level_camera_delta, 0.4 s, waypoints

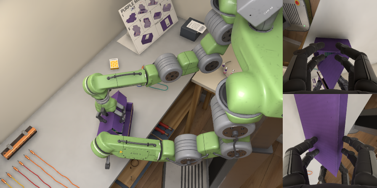R -135 1103 656, 20 98 -2, 97 -20 -11, 61, tips 19 -38 147, 18 39 146, -18 39 146, -18 -38 146. L -138 1152 528, 1 92 39, -100 -1 5, 26, tips 19 21 146, 18 -21 146, -18 -21 147, -18 21 146. Base. Camera 2043, 0 81 58, 100 0 0

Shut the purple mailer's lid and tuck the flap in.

R500501501500500500497t500500500i500497500m500497500r500500500 L502523520498508498501t500500500i500500500m500500500r500500500 B500500500
